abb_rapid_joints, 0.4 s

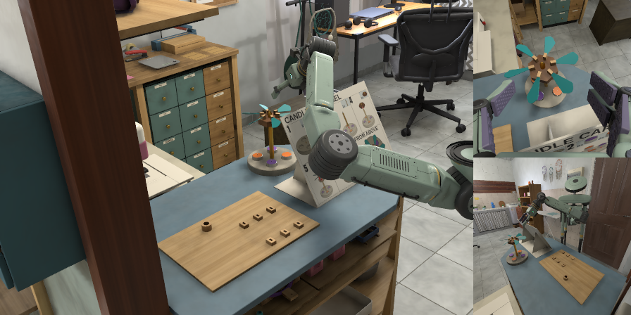R joints -24 108 63 96 92 75 -32, 750 -333 302, 49 -51 -71, -73 -68 -1, 100. Torso joints 613. Base. Camera 397 1174 883, 31 -83 -46, -95 -31 -7
MoveAbsJ [-23.9,108.2,62.9,95.5,91.8,75.4,-31.9], vmax, fine, tool0;
g_MoveTo 99.8;
Set_torso [613.4];
Set_base [0.0,0.0,0.0];

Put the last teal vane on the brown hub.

Stop;
